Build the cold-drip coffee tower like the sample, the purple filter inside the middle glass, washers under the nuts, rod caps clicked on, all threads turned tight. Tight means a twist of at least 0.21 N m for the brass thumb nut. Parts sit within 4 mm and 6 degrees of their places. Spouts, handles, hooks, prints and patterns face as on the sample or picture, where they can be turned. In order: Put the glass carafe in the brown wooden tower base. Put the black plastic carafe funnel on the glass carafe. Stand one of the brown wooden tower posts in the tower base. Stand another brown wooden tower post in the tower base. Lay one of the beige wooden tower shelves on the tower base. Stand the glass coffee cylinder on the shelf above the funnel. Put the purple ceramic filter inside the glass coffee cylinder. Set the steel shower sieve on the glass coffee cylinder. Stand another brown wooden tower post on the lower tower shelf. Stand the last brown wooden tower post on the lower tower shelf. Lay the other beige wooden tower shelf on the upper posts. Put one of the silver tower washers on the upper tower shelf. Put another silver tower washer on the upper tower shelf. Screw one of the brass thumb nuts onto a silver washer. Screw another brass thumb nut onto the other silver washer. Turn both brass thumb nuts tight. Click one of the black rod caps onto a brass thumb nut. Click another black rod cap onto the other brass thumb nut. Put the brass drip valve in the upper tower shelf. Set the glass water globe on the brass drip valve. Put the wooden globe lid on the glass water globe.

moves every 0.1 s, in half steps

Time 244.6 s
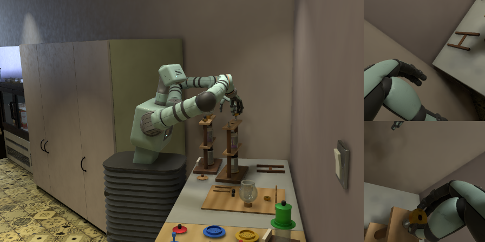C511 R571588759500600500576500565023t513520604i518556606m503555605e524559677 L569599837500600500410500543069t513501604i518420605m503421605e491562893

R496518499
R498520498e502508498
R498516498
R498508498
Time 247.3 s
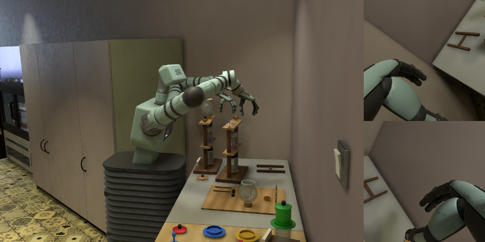C511 R581583719500600500600500502042t512512605i518566605m503567605e510551663 L569599837500600500410500543069t513501604i518420605m503421605e491562893

R513536416498538500500
R512538419500538500500
R510540421500538498500
R509542423500538498500
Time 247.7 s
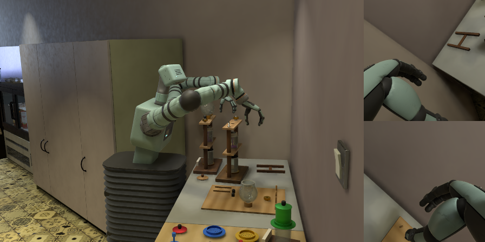C511 R584592701500600501596500473042t512512605i518566605m503567605e506555657 L569599837500600500410500543069t513501604i518420605m503421605e491562893

R509544425498536500500
R509546425498536500500
R507546428500538500500
R506550430500538500500
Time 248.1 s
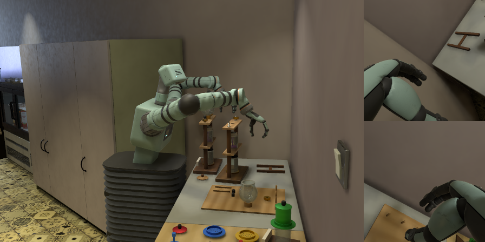C511 R587603685500600501585500447042t512512605i518566605m503567605e505558654 L569599837500600500410500543069t513501604i518420605m503421605e491562893

R506550430498536500500
R504552432498536500500
R502554435500538498500
R503558437500538498500
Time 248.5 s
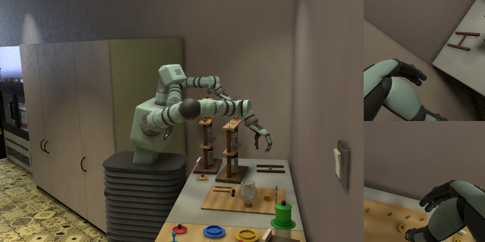C511 R588616670500600500567500425042t512512605i518567605m503567605e506563652 L569599837500600500410500543069t513501604i518420605m503421605e490562893

R502560441500536500500e517520505
R502560445500536500500
R501562447498538500500
R497568452498538500500
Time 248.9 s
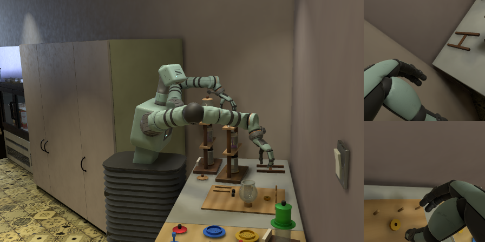C511 R589630658499600500543500410042t512512605i518567605m503567605e509568653 L569599837500600500410500543069t513501604i518420605m503421605e490562893

R499570460500536498500
R498572466500536498500
R497574472500536500500
R497568482500532500500
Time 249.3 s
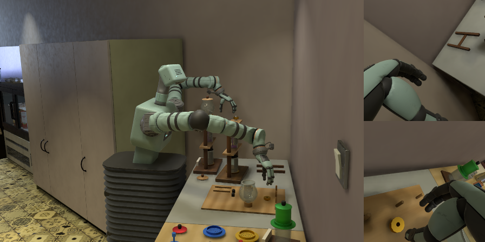C511 R589647651500600501517501401042t512512605i518567605m503567605e515576656 L569599837500600500410500543069t513501604i518420605m503421605e490562893

R498558490498526498500
R497544496498518498500
R496530499500510500500
R496514499
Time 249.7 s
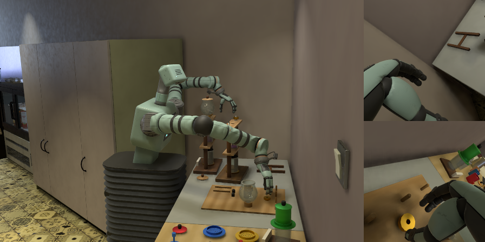C511 R589656650500600500505500400042t512512605i518567605m503567605e520583660 L569599837500600500410500543069t513501604i518420605m503421605e490562893

hold
R498498500
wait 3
R498496500
R498496502
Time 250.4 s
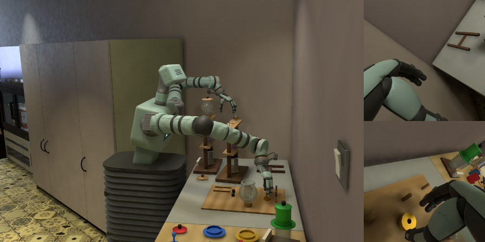C511 R589657650500600500505500400042t512512605i518567605m503567605e520583660 L569599837500600500410500543069t513501604i518420605m503421605e490562893

R498496502
hold
hold
R498508498
R498518498
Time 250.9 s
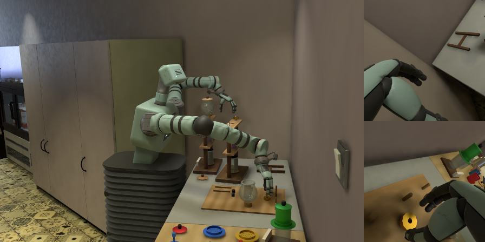C511 R590658650500600500505500400042t512512605i518567605m503567605e520584660 L569599837500600500410500543069t513501604i518420605m503421605e490562893

R498524498
R498524498
R498520498
R498512500
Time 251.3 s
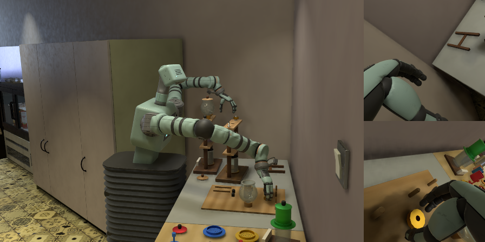C511 R590663650500600500505500400042t512512605i518567605m503567605e521587661 L569599837500600500410500543069t513501604i518420605m503421605e490562893

R496506501
hold
hold
hold
Rt500506500i500495500m501495500
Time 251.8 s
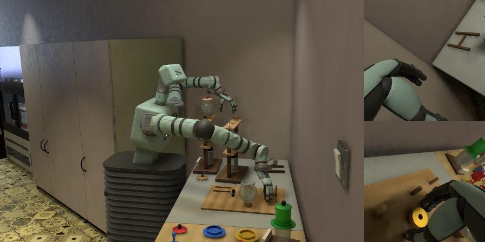C511 R590664650500600500505500400042t512512605i518566605m503566605e521588661 L569599837500600500410500543069t513501604i518420605m503421605e490562893

hold
Rt500506500i500495500m500495500
Rt500505500i500496500m500495500
Rt500505500i500496500m500495500
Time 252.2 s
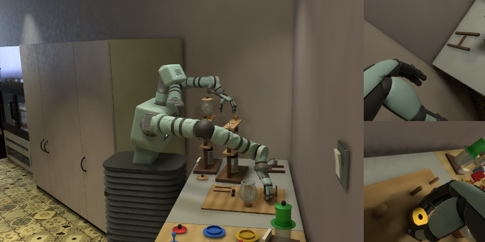C511 R590664650500600500505500400028t513519605i518560605m503560605e521588661 L569599837500600500410500543069t513501604i518420605m503421605e490562893

Rt500505500i500496500m500495500
Rt500505500i500496500m500495500
Rt500502500i500499500m500499500
Rt500506498i500498499m500499499
Rt501510497i500495499m500498499
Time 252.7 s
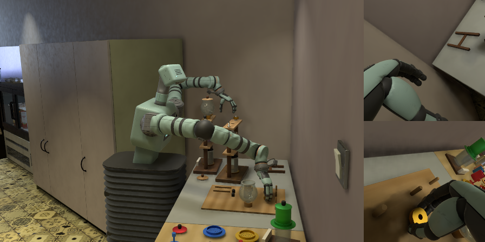C511 R590664650500600500505500400025t513521605i518558605m503557606e521588661 L569599837500600500410500543069t513501604i518420605m503421605e490562893

Rt501510497m500497499
Ri500494499m500496499
Rm500495498
hold
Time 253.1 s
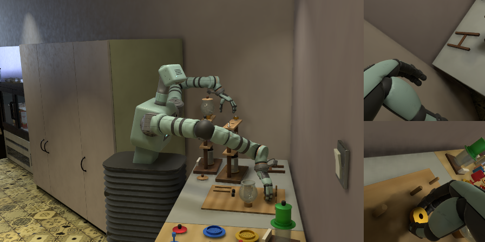C511 R590664650500600500505500400023t513522604i518558605m503557605e521588661 L569599837500600500410500543069t513501604i518420605m503421605e490562893

hold
R498482500
R498468500
R494450503500494498500e495466495
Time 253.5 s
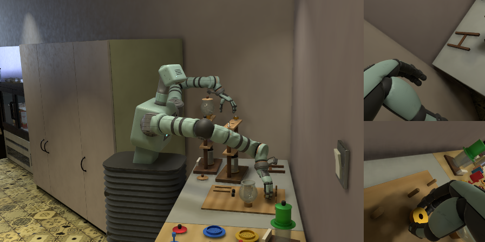C511 R590661650500600500505500400023t513522604i518558605m503557605e521586660 L569599837500600500410500543069t513501604i518420605m503421605e490562893

R494434509500488500500e486456490
R489418518500486500500
R485408527500484500500
R482404538500480500500
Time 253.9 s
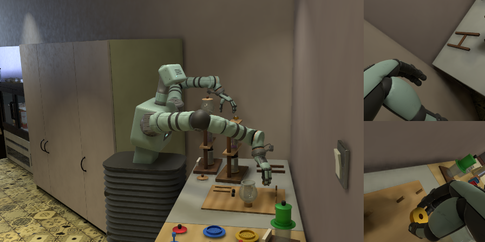C511 R588645654501600500516500401023t513522604i518558605m503557605e516575657 L569599837500600500410500543069t513501604i518420605m503421605e490562893

R480404544500480502500
R476406547500480502500
R475408551500480502500
R473410556500480502500
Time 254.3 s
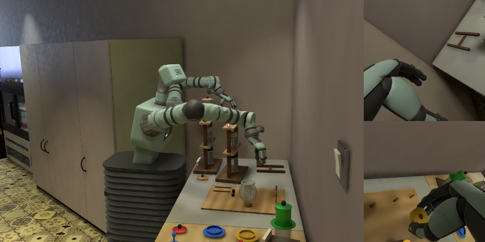C511 R583625664500600499531499405023t513522604i518558605m503557605e509563655 L569599837500600500410500543069t513501604i518420605m503421605e490562893

R472414558500482502500
R470416560500482500500
R469416563500480500500
R467418565500480502500
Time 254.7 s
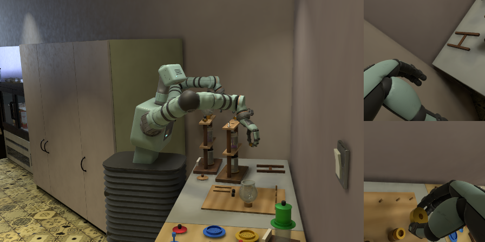C511 R577607677501600499544499410023t513522604i518558605m503557605e504554656 L569599837500600500410500543069t513501604i518420605m503421605e491562893

R467422567498482502500
R466426571498482502500
R464428573500480502500
R462430574500480500500
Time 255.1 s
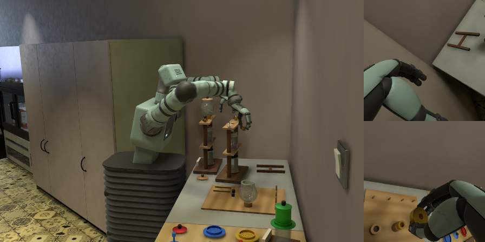C511 R569591692500600498557498418023t513522604i518558605m503557605e501544661 L569599837500600500410500543069t513501604i518420605m503421605e491562893

R461434576500482500500t499509498i499494498m501496499
R461442578500482502500
R461450576500482502500
R463466568500484500500
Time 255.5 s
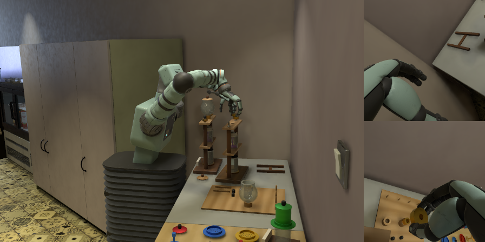C511 R561579709500600497568498427023t512522604i518557605m504557605e499535668 L569599837500600500410500543069t513501604i518420605m503421605e491562893

R469484556502488500500
R479506540502490500500
R484522525500492502500
R490530510
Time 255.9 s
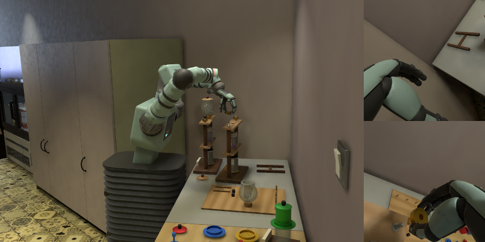C511 R556580719500600497574498432023t512522604i518557605m504557605e499533672 L569599837500600500410500543069t513501604i518420605m503421605e491562893

R496528501
R498516498502500500500t502510498i499495499
hold
hold
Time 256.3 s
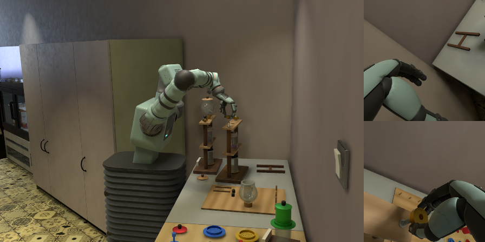C511 R556584719500600498574499433023t513522604i517557605m504557605e501534671 L569599837500600500410500543069t513501604i518420605m503421605e491562893

hold
hold
hold
R497498496
hold
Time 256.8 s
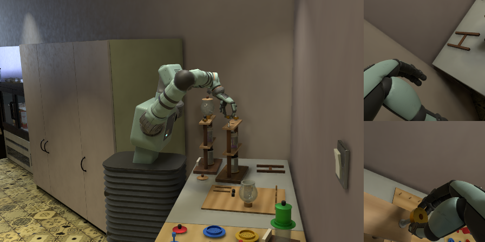C511 R556584719500600498574499433023t513522604i517558605m504557605e501534671 L569599837500600500410500543069t513501604i518420605m503421605e491562893

hold
hold
R497504496
R499512496
R499510496
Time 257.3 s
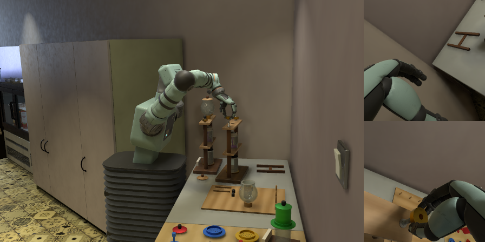C511 R556586719500600498574499433023t513522604i517558605m504557605e501535671 L569599837500600500410500543069t513501604i518420605m503421605e491562893

R497506496
Rt500509498
hold
hold
hold
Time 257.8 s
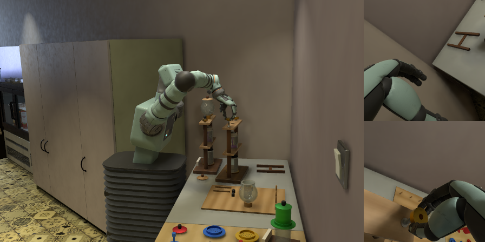C511 R556587719500600498574499433023t513522604i517558605m504557605e501535670 L569599837500600500410500543069t513501604i518420605m503421605e491562893

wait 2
R500498498
R500500498
R498500498
R496500499
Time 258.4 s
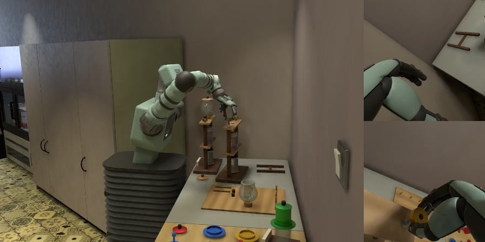C511 R556587719500600498574499433023t513522604i517558605m504557605e502535670 L569599837500600500410500543069t513501604i518420605m503421605e491562893

R496502499
R498504498
R498502498
R498500498
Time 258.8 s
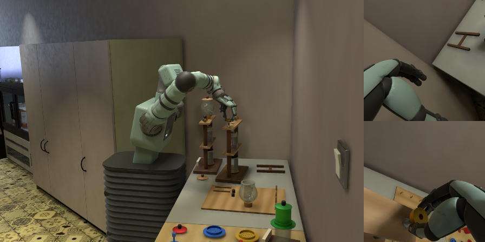C511 R556588719500600498574499433023t513522604i517557605m504557605e502536670 L569599837500600500410500543069t513501604i518420605m503421605e491562893

hold
hold
R498508498
R498518498
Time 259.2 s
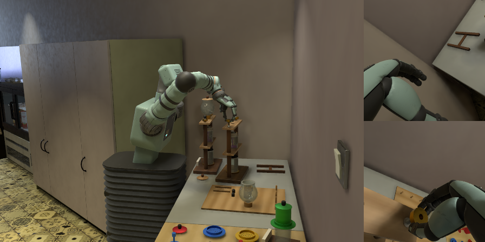C511 R556589719500600498574499433023t513522604i517557605m504557605e502536670 L569599837500600500410500543069t513501604i518420605m503421605e491562893

R497520496
R497516496
R498508498
R498502498
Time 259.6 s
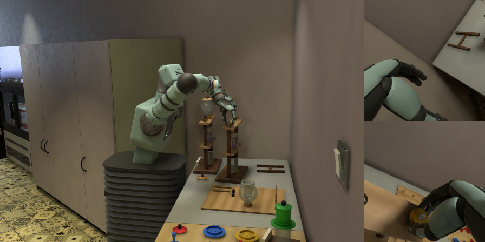C511 R556593719500600498574499433023t513521605i517557605m504556605e504537670 L569599837500600500410500543069t513501604i518420605m503421605e491562893

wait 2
Rt499505499i500498499m500498499
R497496496t499500500i500499500m500499500
Rt500499500i500501500m500501500
R498492498t500499500i500502500m500502500
R496480499t500499500i500503500m500503500
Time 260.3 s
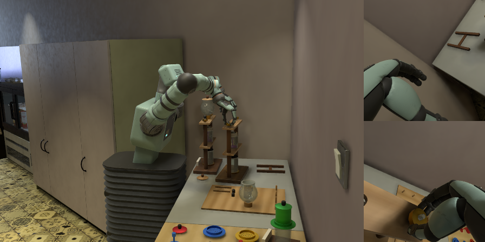C511 R556593719500600498574499433027t513519605i517559605m504558605e503537670 L569599837500600500410500543069t513501604i518420605m503421605e491562893

R496468499t500498500i500503500m500504500
R498458498500496498500t500494500i500505500m500506500
R498450500500490500500t500495500
R503446504500480500500
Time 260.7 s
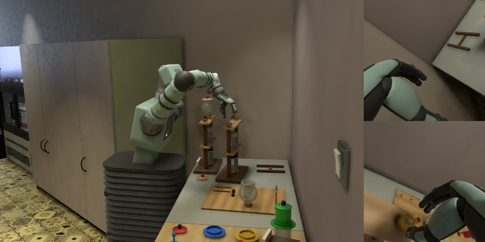C511 R556583719500600498577499437037t513514605i517564605m504564605e500535670 L569599837500600500410500543069t513501604i518420605m503421605e491562893

R512448508500472500500t500499500e504514487
R525458516500468500500
R534474522500468500500
R539494524500468498500
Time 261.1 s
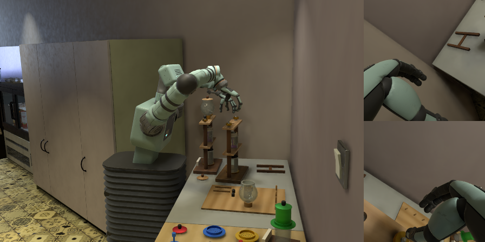C511 R563576723500600498590499457038t513514605i517564605m504564605e503538669 L569599837500600500410500543069t513501604i518420605m503421605e491562893

R540510521502468498500
R533522514502468500500
R524528508502472500500
R511524504502480498500
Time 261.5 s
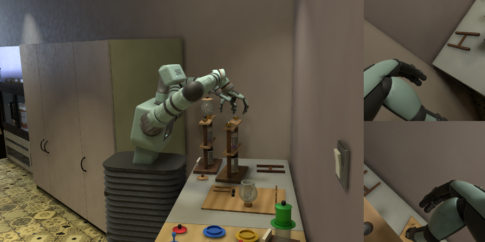C511 R570582726501600499597499478038t513514605i517564605m504564605e510546667 L569599837500600500410500543069t513501604i518420605m503421605e491562893

R502518500500486498500
R498508498
hold
hold
R498492498 L498492498
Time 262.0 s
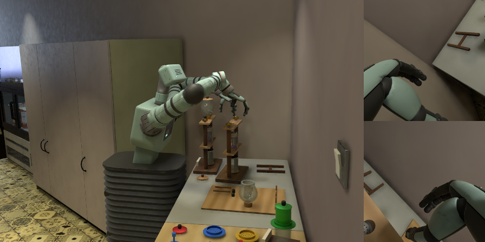C511 R570583727501600498598498482038t513514605i517564605m504564605e510549666 L569599837500600500410500543069t513501604i518420605m503421605e491562893

R496480499e494484503 L496480499e497476496
R494466499e487464506 L494466499500500498500e493452495
R490452500e485452507 L492454499e496442499
R492446499e485448509 L492446499e502442500
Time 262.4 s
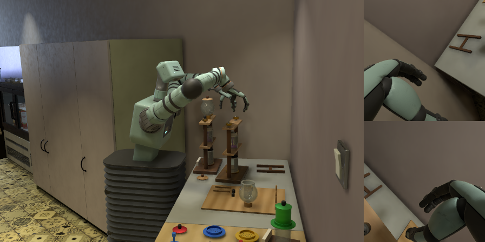C511 R570576727502600498598498482038t513514605i517564605m504564605e508541667 L569592837501600500410501543069t513501604i518420605m503421605e489553892

R496448499500500498500e485450509 L496446499e506448501
R500452498e489454508 L500450498e509454503
R502458498e491458508 L502456498e507458503
R500460498e491460508 L500460498e507462503
